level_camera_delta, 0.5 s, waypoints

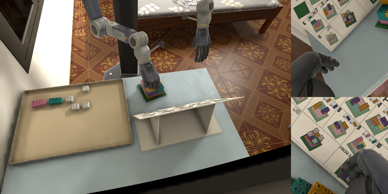R 66 723 539, 9 99 -5, 41 -9 -91, 23, tips 15 20 124, 15 73 125, 6 44 73, -10 39 65, -22 39 59. L 310 704 768, 0 100 0, -3 0 100, 96, tips 15 12 123, 21 -106 124, 4 -106 125, -12 -107 122, -28 -104 102. Base. Camera 836, 3 84 55, 100 -4 0

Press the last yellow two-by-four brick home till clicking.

R508514493502498482501t500500500i500499500m500500500r500501500l500500500 L500500500500500500500t500500500i500500500m500500500r500500500 B500500500
